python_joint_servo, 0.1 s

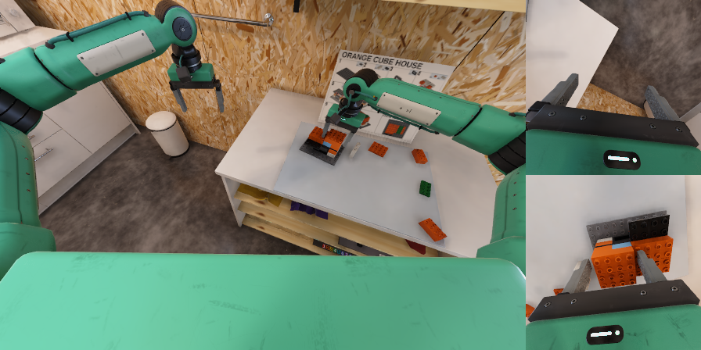R joints 84 47 -88 94 -95 87 -100, 630 -270 97, 1 0 -100, 55 84 1, 75. L joints 96 39 -86 94 95 -98 55, 620 199 235, 0 0 -100, 0 100 0, 110. Torso joints 554. Base. Camera 128 1 574, 57 1 -82, 1 -100 0
right.servo_j([1.460, 0.817, -1.530, 1.639, -1.658, 1.521, -1.738])
right.gripper.move(0.075)
left.servo_j([1.684, 0.687, -1.494, 1.638, 1.667, -1.712, 0.962])
left.gripper.move(0.110)
torso.move(0.554)
base.move(0.000, 0.000, 0.000)

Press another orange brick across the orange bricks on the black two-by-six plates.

right.servo_j([1.479, 0.823, -1.520, 1.648, -1.643, 1.545, -1.737])
left.servo_j([1.684, 0.687, -1.494, 1.639, 1.667, -1.711, 0.962])
